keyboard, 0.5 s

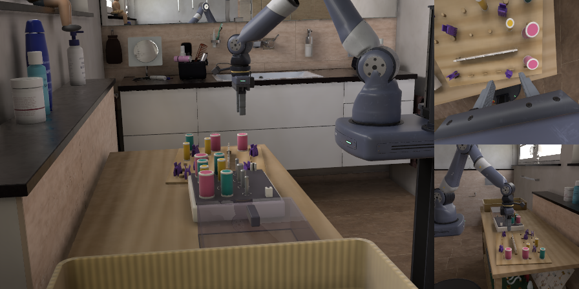R 74 303 1788, 0 100 0, -10 0 99, 54. Base. Camera 1256, -1 23 97, 100 3 0

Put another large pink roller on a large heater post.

> d8 f54 w75
